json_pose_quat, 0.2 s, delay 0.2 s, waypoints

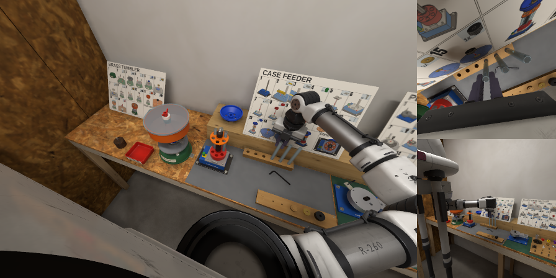R 737 -111 146, 0 -1 -100, -25 -97 0, 14. Base. Camera 241 29 670, 60 24 -77, 37 -93 0
{"arm": {"position": [0.737, -0.111, 0.146], "rotation": [0.003, 0.992, -0.125, 0.003], "gripper": 0.014}, "base": [0.000, 0.000, 0.000]}

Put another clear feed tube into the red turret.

{"arm": {"position": [0.727, -0.093, 0.193], "gripper": 0.009}, "base": [0.001, -0.001, 0.000]}
